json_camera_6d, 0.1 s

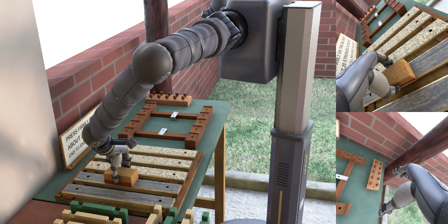R 135 -293 1701, 5 92 39, -83 -18 52, 96, tips 15 -12 123, 21 106 124, 4 106 125, -13 107 122, -28 104 102. L -153 201 1205, 4 92 39, -29 39 -87, 48, tips 13 -14 124, 24 -77 125, 7 -77 125, -10 -43 56, -22 -42 51. Base. Camera 691, -5 -92 -39
{"right": {"position": [0.135, -0.293, 1.701], "rotation": [-0.550, 0.354, -0.756, -0.833, -0.177, 0.524], "gripper": 0.096, "thumb": [0.015, -0.012, 0.123], "index": [0.021, 0.106, 0.124], "middle": [0.004, 0.106, 0.125], "ring": [-0.013, 0.107, 0.122], "little": [-0.028, 0.104, 0.102]}, "left": {"position": [-0.153, 0.201, 1.205], "rotation": [0.956, 0.080, -0.283, -0.291, 0.388, -0.874], "gripper": 0.048, "thumb": [0.013, -0.014, 0.124], "index": [0.024, -0.077, 0.125], "middle": [0.007, -0.077, 0.125], "ring": [-0.010, -0.043, 0.056], "little": [-0.022, -0.042, 0.051]}, "base": [0.000, 0.000, 0.000]}

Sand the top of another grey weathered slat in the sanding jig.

{"right": {"position": [0.132, -0.293, 1.701], "rotation": [-0.550, 0.355, -0.755, -0.833, -0.175, 0.525], "gripper": 0.096, "thumb": [0.015, -0.012, 0.123], "index": [0.021, 0.106, 0.124], "middle": [0.004, 0.106, 0.125], "ring": [-0.013, 0.107, 0.122], "little": [-0.028, 0.104, 0.102]}, "left": {"position": [-0.151, 0.207, 1.207], "rotation": [0.954, 0.071, -0.292, -0.295, 0.389, -0.873], "gripper": 0.032, "thumb": [0.019, -0.059, 0.109], "index": [0.022, -0.055, 0.120], "middle": [0.006, -0.055, 0.118], "ring": [-0.010, -0.043, 0.056], "little": [-0.021, -0.042, 0.051]}, "base": [0.000, 0.000, 0.000]}
